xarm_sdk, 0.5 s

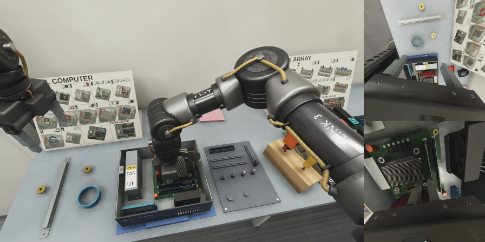R 419 24 53, -3 0 -100, -99 -12 3, 18. L 429 311 306, 0 0 -100, 97 -23 0, 87. Base. Head -3 47. Camera 130 -4 649, 68 -4 -73, -5 -100 0
right.set_servo_cartesian([419.4, 24.4, 53.2, 178.3, 0.2, -83.1])
right.set_gripper_position(138)
left.set_servo_cartesian([429.4, 311.0, 306.4, 180.0, 0.0, 76.7])
left.set_gripper_position(675)
base.move(0.0, 0.0, 0.0)
head.move(-2.9, 47.0)

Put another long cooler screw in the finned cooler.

right.set_servo_cartesian([418.6, 24.7, 57.6, 178.3, 0.2, -83.1])
right.set_gripper_position(115)
left.set_servo_cartesian([429.7, 310.9, 306.4, 180.0, 0.0, 76.7])
base.move(0.1, 0.0, 0.0)
head.move(-2.8, 47.0)
